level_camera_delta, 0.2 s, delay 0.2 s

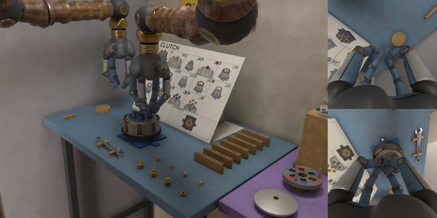R -42 379 976, 0 100 0, -94 0 35, 14, tips 0 -17 179, 17 -1 179, 0 17 179, -17 0 179. L -167 374 1233, 0 100 0, -79 0 -62, 26, tips 0 23 179, 23 0 179, 0 -23 179, -23 0 179. Base. Camera 1307, 0 36 93, 100 -1 0

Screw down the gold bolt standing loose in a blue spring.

R500504499500594500496t500502500i497502499m499499499r500500499 L500500500500500500501t500500500i500500500m500500500r500500500 B500500500
